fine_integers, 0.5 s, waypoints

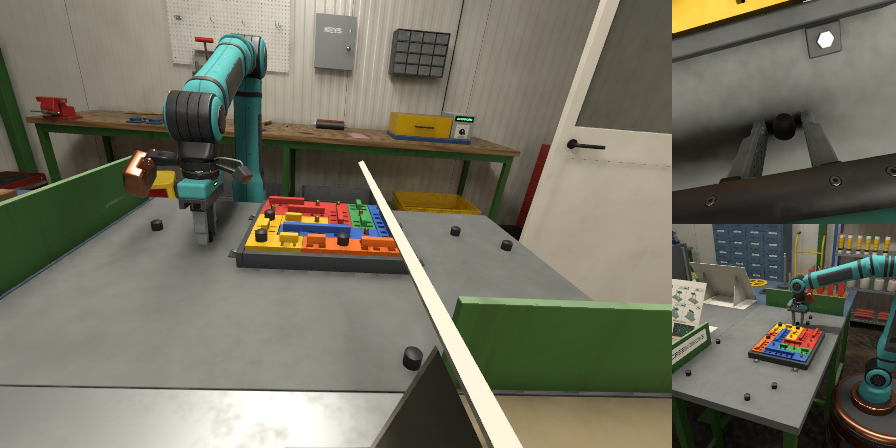R 510 -154 15, 0 0 -100, 93 -37 0, 37. Camera 1130 -166 303, -83 40 -39, 40 91 7
50960,-15411,1491,25948,17684,-23,3679

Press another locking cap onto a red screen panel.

50974,-15407,2618,25946,17685,-24,0
